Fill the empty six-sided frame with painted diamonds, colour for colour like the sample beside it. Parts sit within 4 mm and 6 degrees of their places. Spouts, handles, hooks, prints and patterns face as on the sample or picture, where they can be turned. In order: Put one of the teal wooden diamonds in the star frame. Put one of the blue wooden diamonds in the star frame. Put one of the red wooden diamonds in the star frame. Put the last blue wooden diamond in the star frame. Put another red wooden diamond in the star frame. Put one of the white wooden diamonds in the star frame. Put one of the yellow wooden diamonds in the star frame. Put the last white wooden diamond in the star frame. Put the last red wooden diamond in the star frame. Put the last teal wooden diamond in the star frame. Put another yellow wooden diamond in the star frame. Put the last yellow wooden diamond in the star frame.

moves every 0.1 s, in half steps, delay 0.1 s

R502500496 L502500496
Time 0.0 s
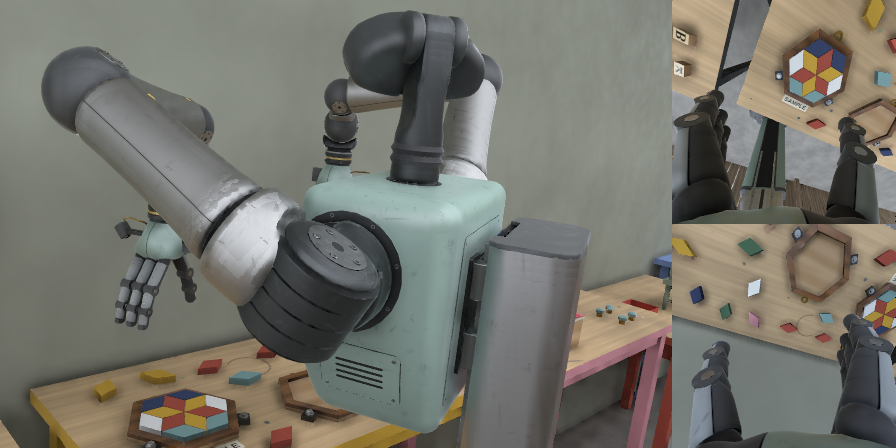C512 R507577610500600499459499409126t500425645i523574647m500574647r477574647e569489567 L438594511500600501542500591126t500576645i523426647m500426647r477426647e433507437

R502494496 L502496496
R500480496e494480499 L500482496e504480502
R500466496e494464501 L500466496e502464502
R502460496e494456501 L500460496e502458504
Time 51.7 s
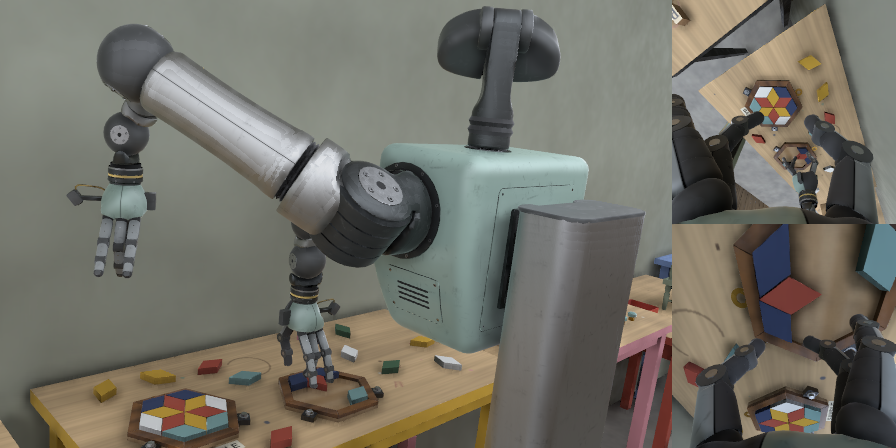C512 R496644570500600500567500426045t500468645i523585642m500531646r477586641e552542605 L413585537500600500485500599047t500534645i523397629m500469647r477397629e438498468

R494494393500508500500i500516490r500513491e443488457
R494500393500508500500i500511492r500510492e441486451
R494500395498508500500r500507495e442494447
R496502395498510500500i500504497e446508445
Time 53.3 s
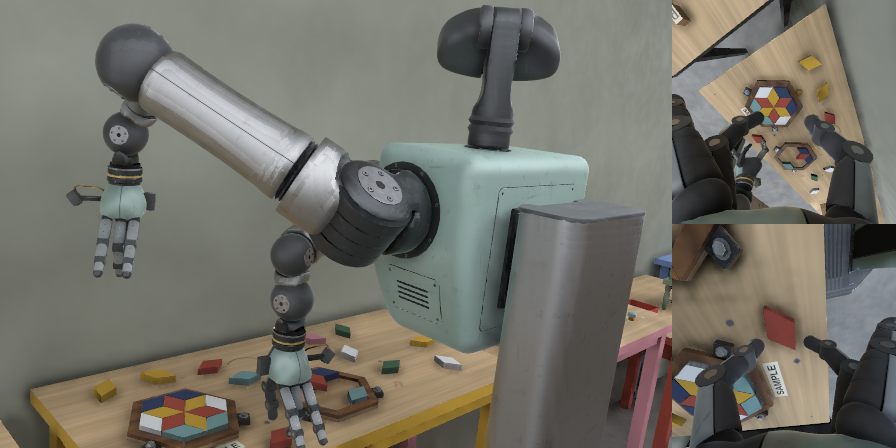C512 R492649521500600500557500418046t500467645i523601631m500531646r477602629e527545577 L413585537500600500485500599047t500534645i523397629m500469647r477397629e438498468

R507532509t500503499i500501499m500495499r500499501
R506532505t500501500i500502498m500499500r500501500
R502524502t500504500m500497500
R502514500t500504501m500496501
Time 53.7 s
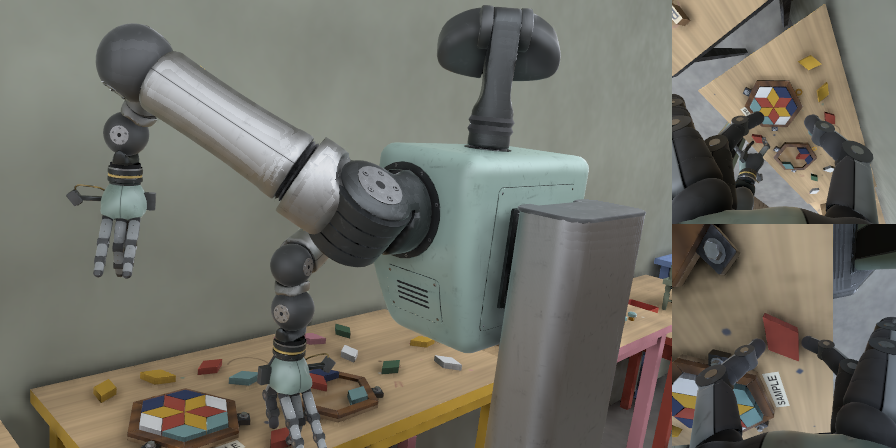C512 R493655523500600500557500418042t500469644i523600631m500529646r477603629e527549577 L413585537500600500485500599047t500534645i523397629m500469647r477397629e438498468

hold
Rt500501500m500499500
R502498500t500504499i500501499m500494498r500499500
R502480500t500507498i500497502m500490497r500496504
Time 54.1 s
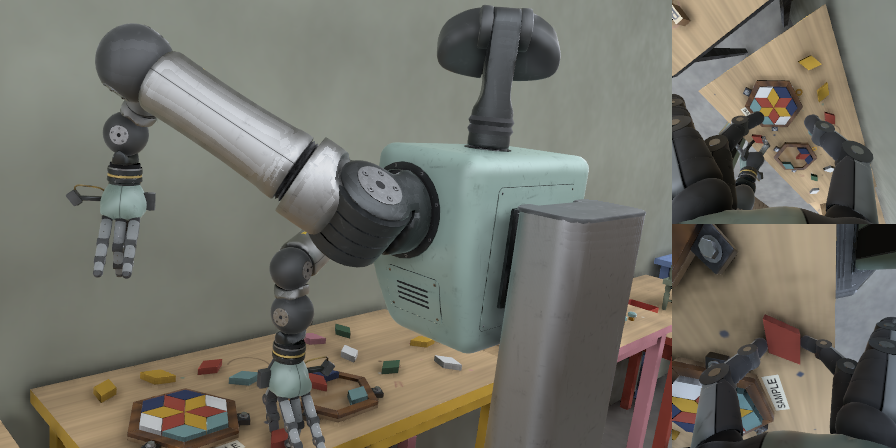C512 R493655523500600500557500418037t500472645i523600631m500526647r477601631e527549577 L413585537500600500485500599047t500534645i523397629m500469647r477397629e438498468

R506460503500502500500i500494505r500493506
R519448524500512500500i500493505r500493505
R531446548500522502500t500507499i500495504m500491498r500493505
R539462565500528502500r500495504
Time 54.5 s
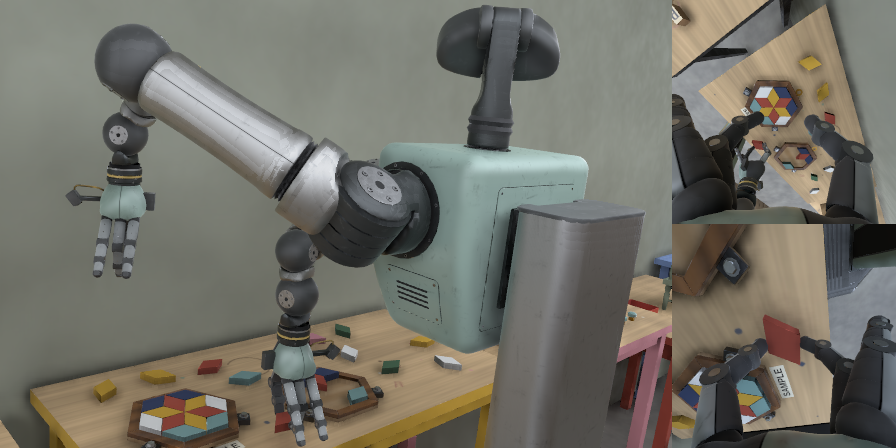C512 R496645528500600500550500413035t500473645i523592638m500525646r477592637e531543585 L413585537500600501485499599047t500534645i523397629m500469647r477397629e438498468

R542484571500532500500i500495503r500493504e549482562
R542496569500534498500i500497502e550490556
R541500565500536500500e552496552
R537502561500536500500t500506498i500497502r500495503e553494548
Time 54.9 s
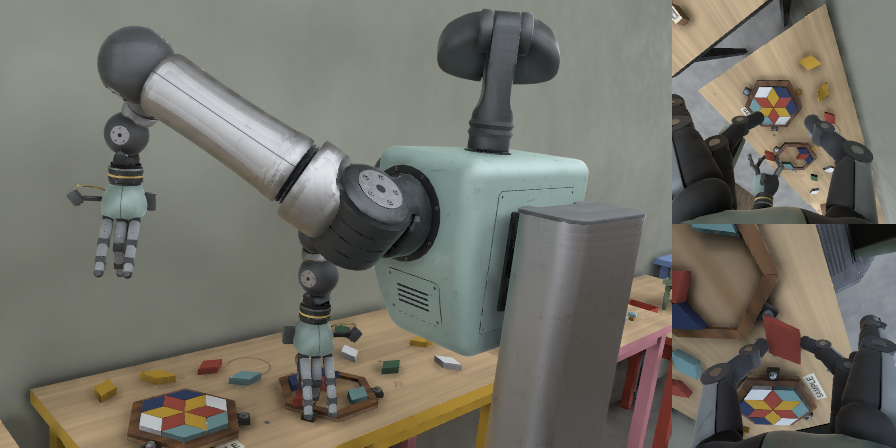C512 R504642543500600500526500403035t500473645i523588640m500525646r477585642e543541598 L413585537500600500485500599047t500534645i523397629m500469647r477397629e438498468

R538502559500536500500i500498501r500494503
R540502559500536500500
R537502561500534500500
R539502565500534500500i500498501r500497501
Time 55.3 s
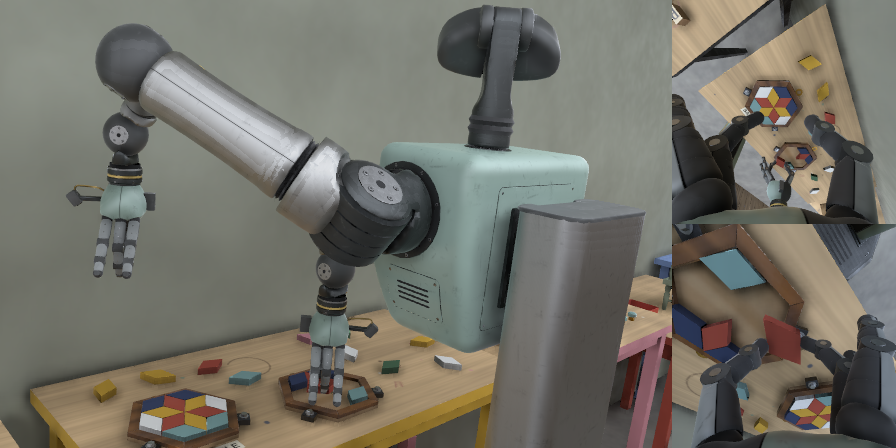C512 R512643556500600500499500400034t500473645i523586641m500525646r477580644e555541607 L413585537500600500485500599047t500534645i523397629m500469647r477397629e438498468

R543502567500534500500
R542508569500532500500i500497502
R541514567500528500500
R532520550500520500500
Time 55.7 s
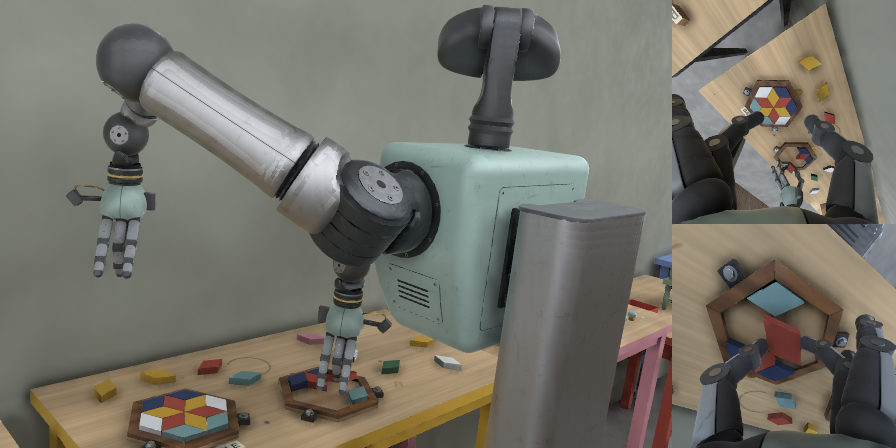C512 R521644572500600500475500403034t500473645i523584643m500525646r477578645e571542615 L413585537500600500485500599047t500534645i523397629m500469647r477397629e438498468

R521524531500510500500i500500499
R509518513502504500500
R502510502
Ri500496502
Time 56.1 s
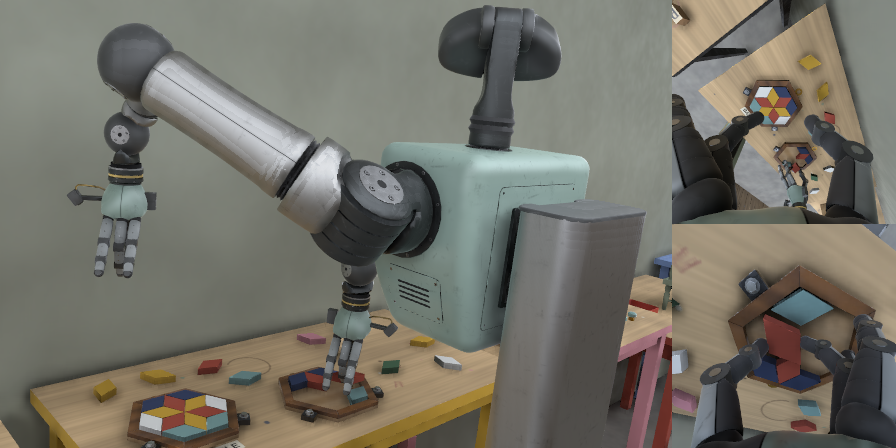C512 R523647576500600500470500405034t500473645i523583643m500525646r477578645e575544616 L413585537500600500485500599047t500534645i523397629m500469647r477397629e438498468

hold
hold
hold
R504508500
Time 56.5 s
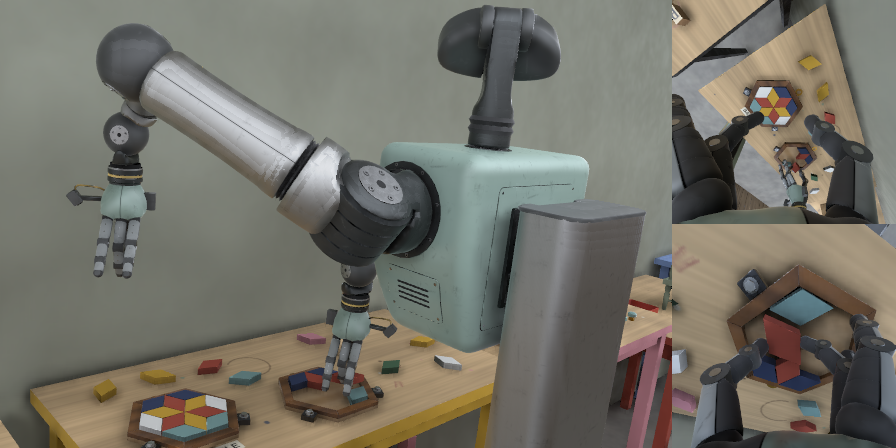C512 R523648576500600500470500405034t500473645i523579645m500525646r477578645e575544616 L413585537500600500485500599047t500534645i523397629m500469647r477397629e438498468

R504514502498502500500e500498500
R502516502
R502514500
R502510500
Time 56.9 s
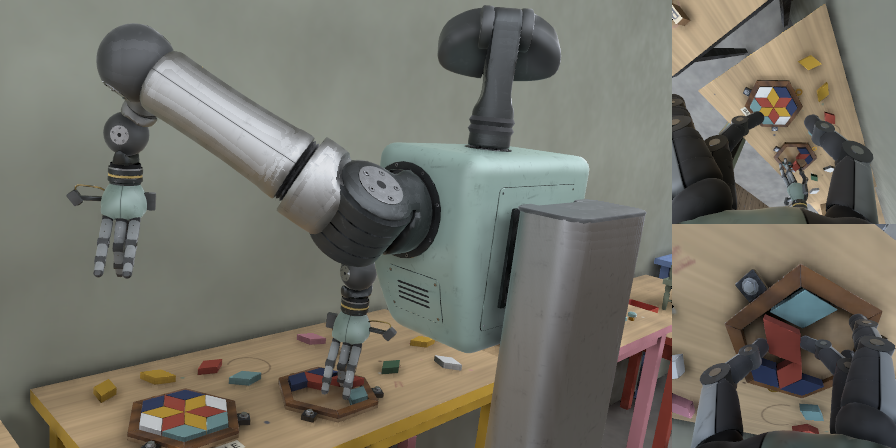C512 R523650576500600499469499405034t500473645i523579645m500525646r477578645e575545616 L413585537500600500485500599047t500534645i523397629m500469647r477397629e438498468

R502506500
hold
R502502498
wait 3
R500502496
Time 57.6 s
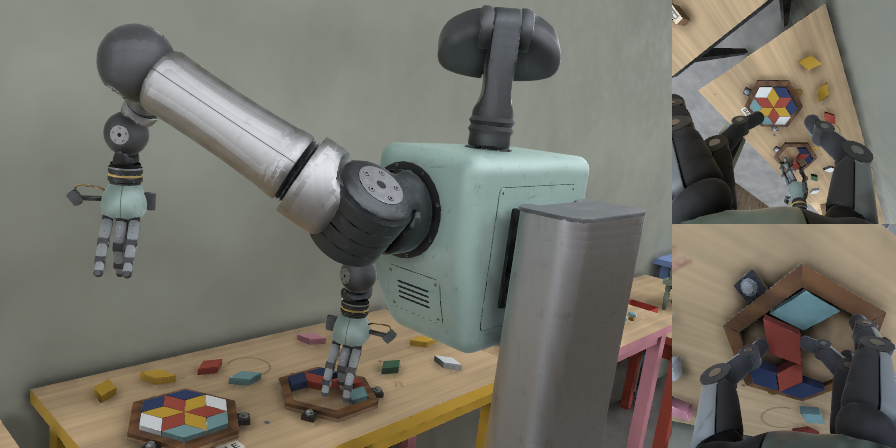C512 R523651576500600499469499405034t500473645i523579645m500525646r477578645e575545616 L413585537500600500485500599047t500534645i523397629m500469647r477397629e438498468

R499502492502498500500
hold
R502504498
R502510500
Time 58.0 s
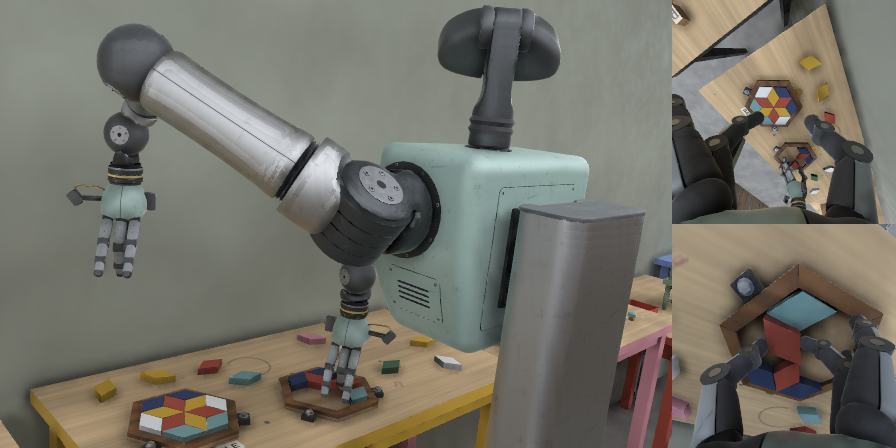C512 R523651575500600500470500405034t500473645i523579645m500525646r477578645e573546616 L413585537500600500485500599047t500534645i523397629m500469647r477397629e438498468

R502516500
R502512498
hold
R502502498
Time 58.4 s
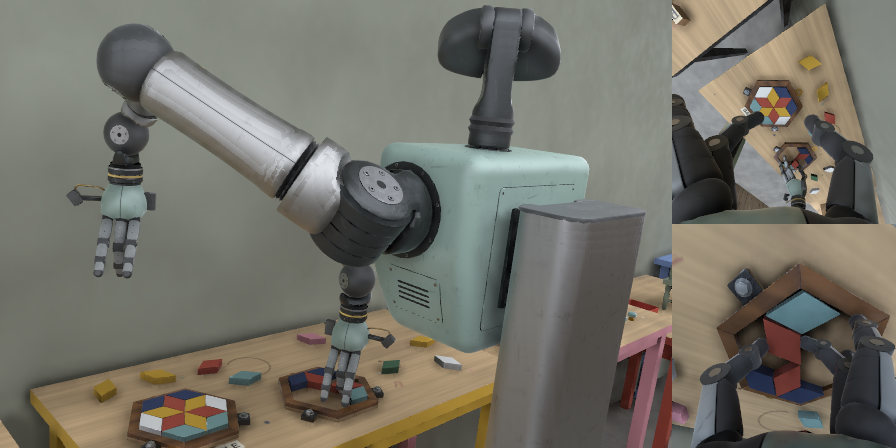C512 R523653575500600500470500405034t500473645i523579645m500525646r477578645e573547615 L413585537500600500485500599047t500534645i523397629m500469647r477397629e438498468

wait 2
Rt500503499m500495499
R504504500t500501500m500499500
Rt500499500m500501500
hold
R502500498500500500500t500499500m500501500
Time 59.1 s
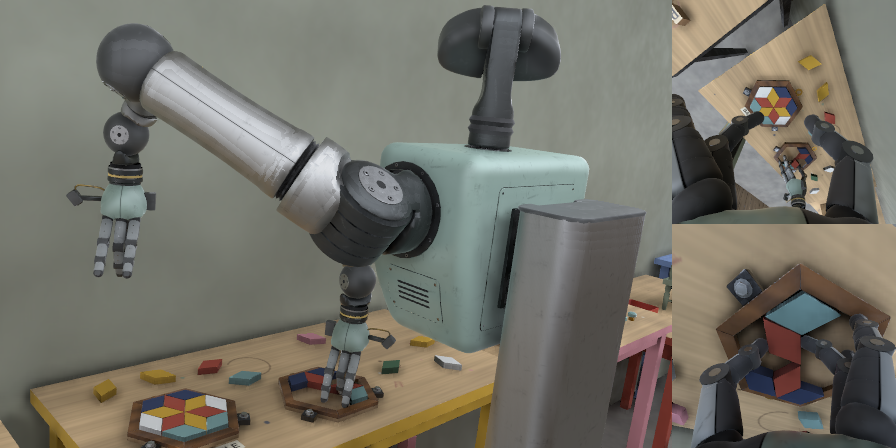C512 R523654575500600500470500405037t500472645i523579645m500527647r477578645e574547615 L413585537500600500485500599047t500534645i523397629m500469647r477397629e438498468

R502496498t500498500m500501500
R502482500t500495500m500504500
R508466503500502500500t500496500
R528458519500508500500i500510494r500511494
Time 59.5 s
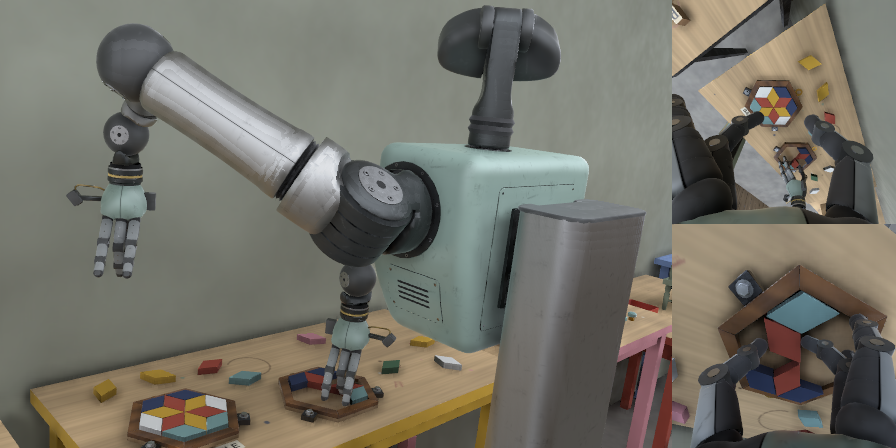C512 R523651575500600500470500405042t500470645i523579645m500529647r477578645e575545616 L413585537500600500485500599047t500534645i523397629m500469647r477397629e438498468

R550458540500514500500t500498500i500514492r500514492
R568472554500522500500i500517489r500514492
R578488561500526500500i500513491r500512492e599478517
R581498564500530500500i500510492r500510493
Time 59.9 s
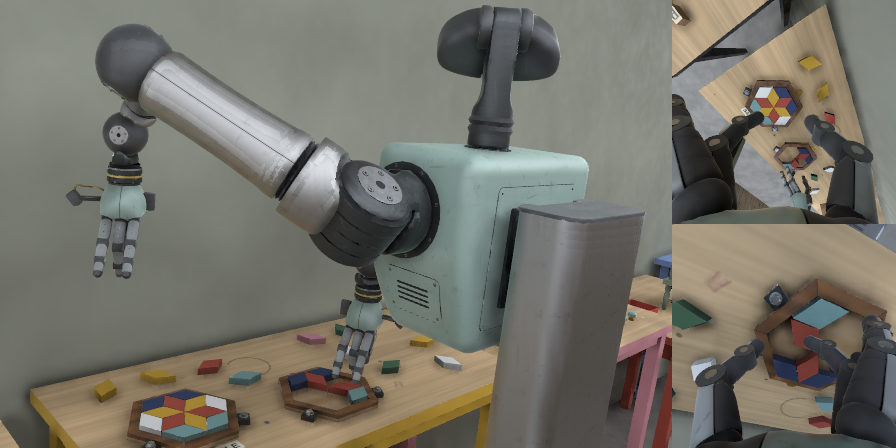C512 R534643585500600500458500409046t500467645i523594636m500531647r477591638e593540620 L413585537500600500485500599047t500534645i523397629m500469647r477397629e438498468

R577500563500532500500i500507495r500508494
R576502561500534500500r500506495
R576502559500534500500i500502498r500504497
R574500559500534500500
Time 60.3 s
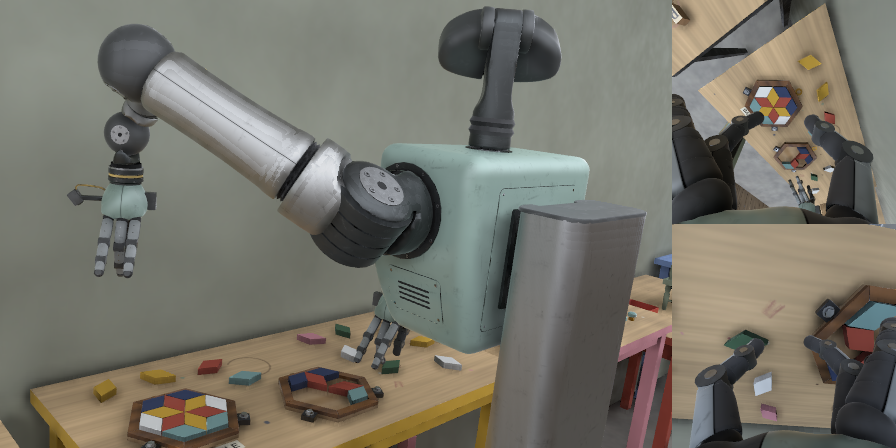C512 R551643599500600500437499423046t500467645i523602630m500531647r477601631e617539619 L413585537500600500485500599047t500534645i523397629m500469647r477397629e438498468

R572500559500532498500r500501499e580494483
R574502559500532498500e575494478
R576502561502532500500e577496475
R578504561502532500500r500503497
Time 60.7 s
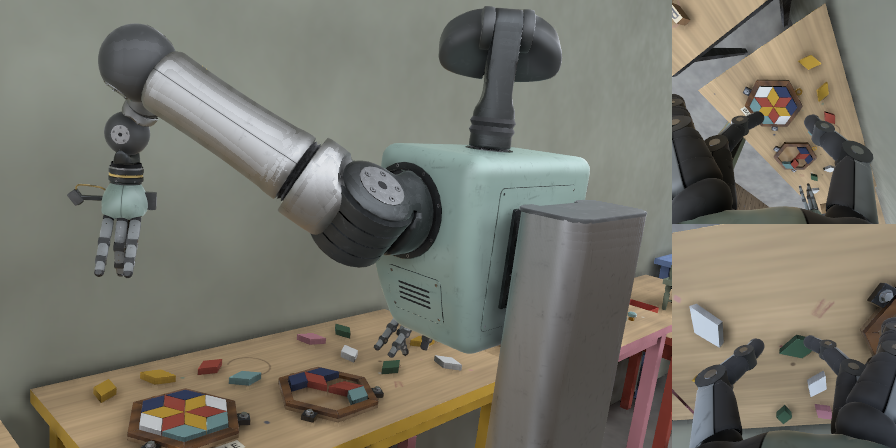C512 R567643612500600499419500441046t500467645i523602629m500531647r477600632e635539614 L413585537500600500485500599047t500534645i523397629m500469647r477397629e438498468

R578504561500528500500r500504496
R570510554500522500500r500504496
R559516545500518498500
R539524531500512498500
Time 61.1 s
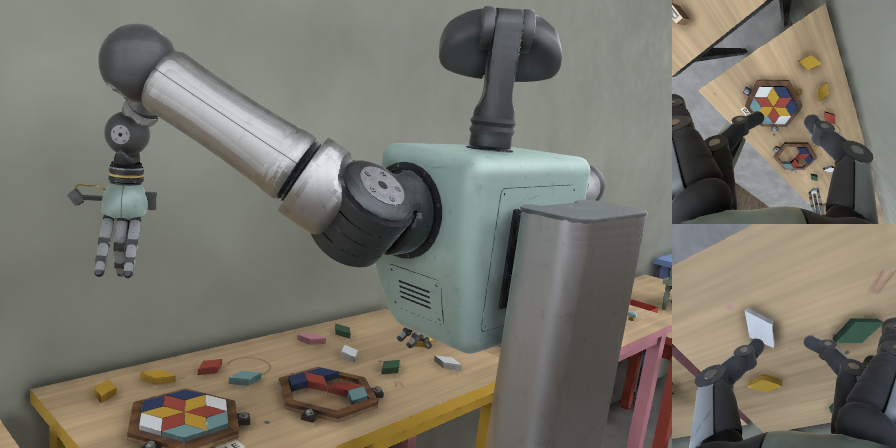C512 R583644625500600499409499458046t500467645i523602629m500531647r477599632e647540608 L413585537500600500485500599047t500534645i523397629m500469647r477397629e438498468

R518528514
R508522503502502500500
R500510498
hold
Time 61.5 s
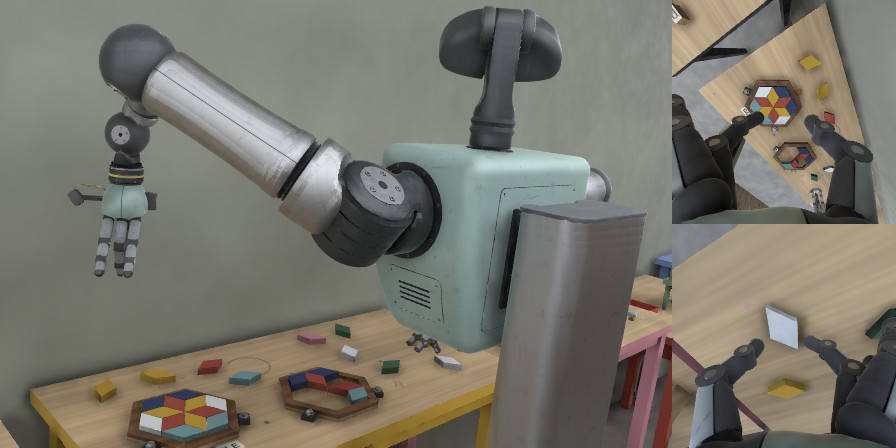C512 R587649629500600500408500462046t500467645i523602629m500531647r477599632e648541607 L413585538500600500485500599047t500534645i523397629m500469647r477397629e438498468

hold
hold
hold
hold
hold
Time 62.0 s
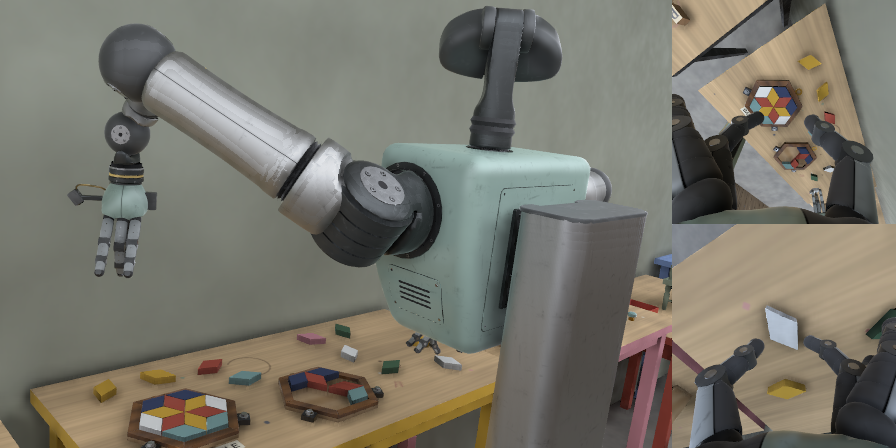C512 R587649629500600500408500462046t500467645i523602629m500531647r477599632e648541607 L413585537500600500485500599047t500534645i523397629m500469647r477397629e438498468

R498500496
hold
hold
hold
R503516494t500501500m500497500r500503497
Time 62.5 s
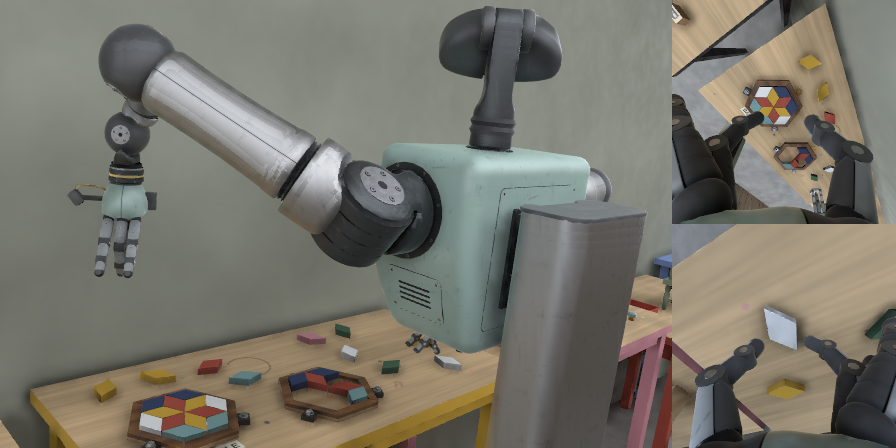C512 R587649628500600500408500462046t500467645i523602629m500531647r477599632e648541608 L413585537500600500485500599047t500534645i523397629m500469647r477397629e438498468

R503530490500498500500t500505499i500498502m500492498r500501499
R503530490t500503500i500501500m500497500r500504497
R502524496t500504500m500496500
R502514498t500504501m500498501
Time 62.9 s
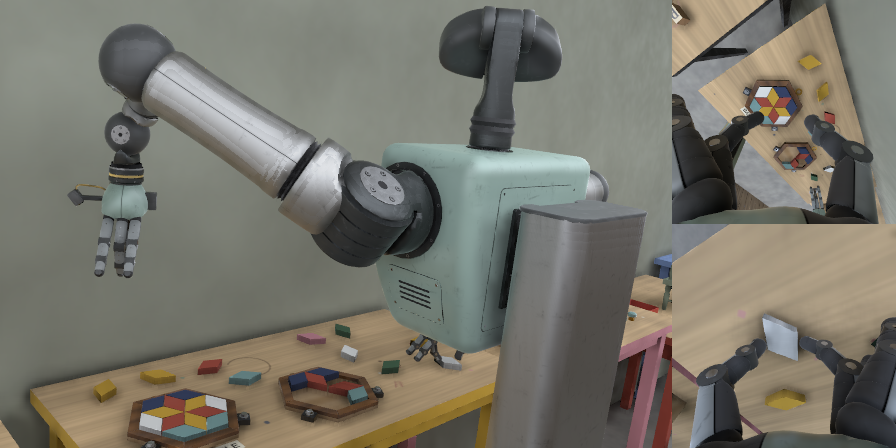C512 R587655627500600500408500461039t500470644i523603629m500527646r477599632e646543608 L413585537500600500485500599047t500534645i523397629m500469647r477397629e438498468

Rt500501500m500500501
Rt500503500i500498502m500495499r500502498
R500498496t500505498i500495505m500490497r500498502
R500482498i500494505r500494505
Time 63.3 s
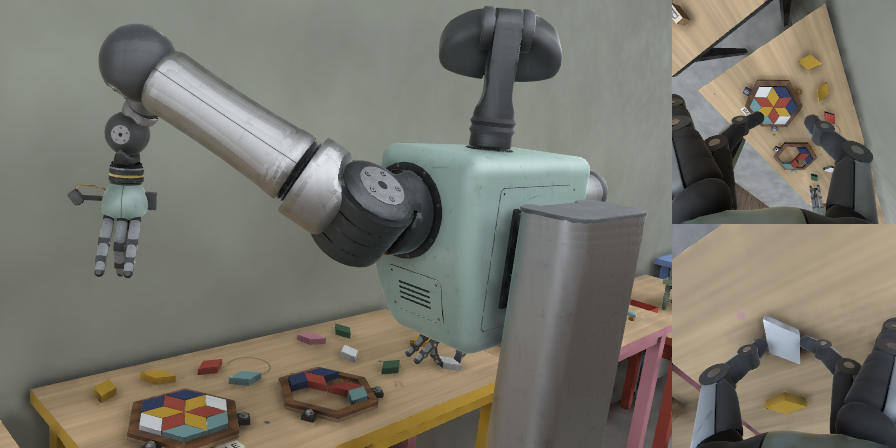C512 R587655627500600500408500461035t500472645i523601630m500525646r477600632e646543608 L413585537500600500485500599047t500534645i523397629m500469647r477397629e438498468

R496462496t500507498i500493506m500490497r500492506
R478448483500502500500i500494505r500493506
R456444467i500494505r500494504e480480514
R435460452500504500500i500494505r500495503e455484527
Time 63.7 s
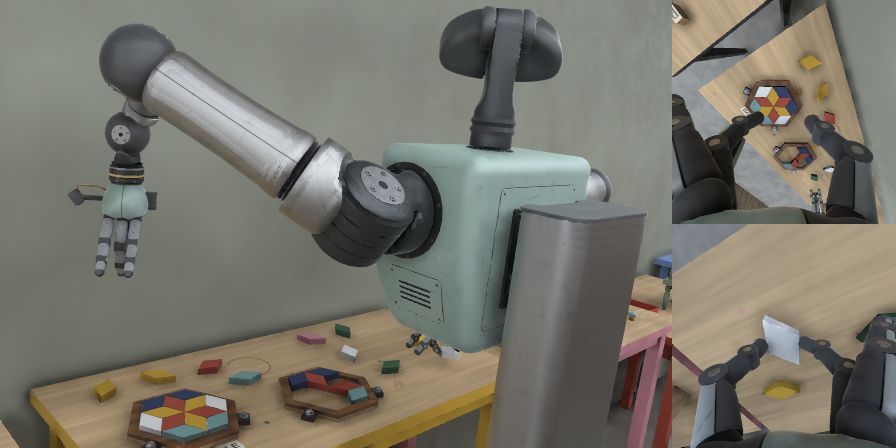C512 R583645624500600500408500462034t500472644i523594637m500524646r477592638e646540608 L414585537500600500485500599047t500534645i523397629m500469647r477397629e438498468

R420480444500506500500e433490537
R416496442500508500500e421496537
R416500440500508500500e411496536
R419502438500508500500e408498532
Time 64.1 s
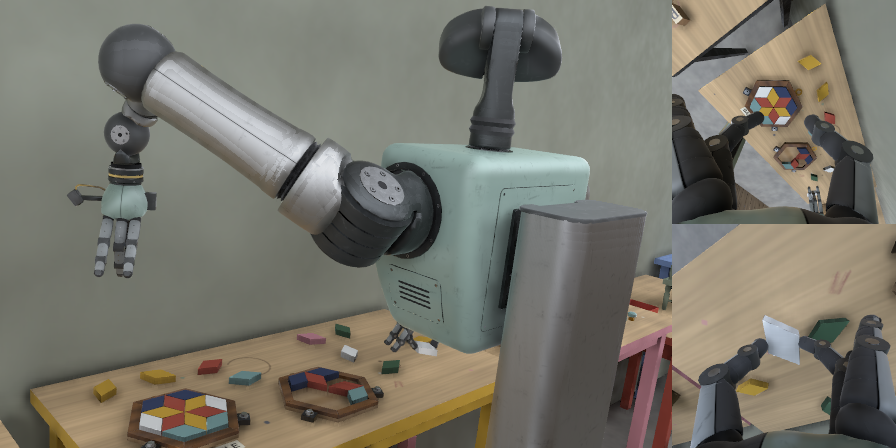C512 R565642612500600500406500467034t500472644i523588641m500524646r477583643e630539616 L413585537500600500485500599047t500534645i523397629m500469647r477397629e438498468

R416500440500508500500e402500527
R417500438500508500500e399500523
R416500440500508502500e396500514
R416502442498508502500
